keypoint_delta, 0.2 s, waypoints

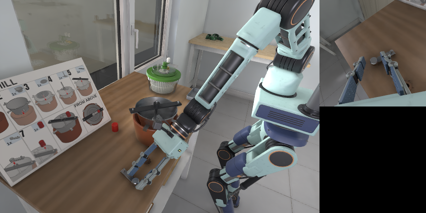R -28 514 373, -62 67 -41, -55 0 83, 47. Base. Camera 547, 4 55 84, 100 -8 0

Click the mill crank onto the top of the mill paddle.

R500501500473500539525500461 B500500500
